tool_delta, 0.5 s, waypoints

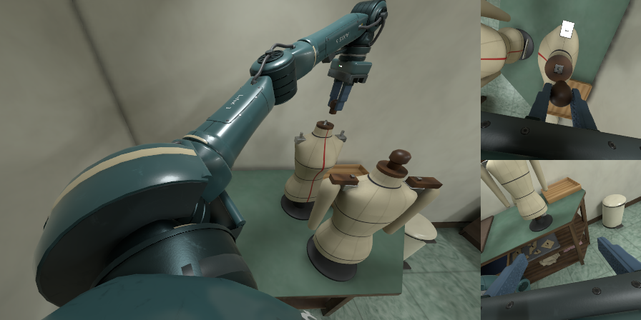R 407 397 -220, 15 42 90, 97 9 -21, 110. L 302 169 523, -1 100 0, -9 0 100, 30. Base. Head 61 37. Camera 1374, 0 60 80, 100 0 0

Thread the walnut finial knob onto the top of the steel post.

R500500500 L505495503500500500470 B500500500
